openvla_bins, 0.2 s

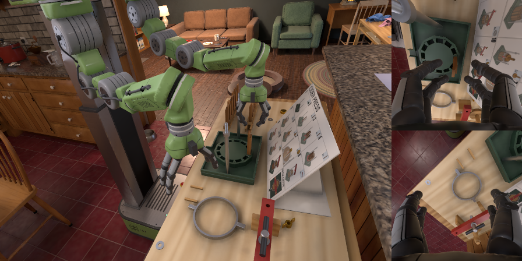R -16 118 593, 11 81 58, 84 -39 38, 126, tips 18 -74 147, 18 74 147, -18 74 147, -18 -74 147. L 217 -39 826, 12 81 57, 96 6 -27, 54, tips 18 35 147, 18 -35 147, -18 -24 147, -18 24 147. Base. Camera 668, -11 -81 -58

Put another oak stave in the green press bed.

128 128 128 128 128 128 255 128 128 128 128 128 128 128 128 128 128 128 128 134 110 139 120 76 90 97 128 126 128 128 130 128 128 127 128 128 129 128 128 128 128
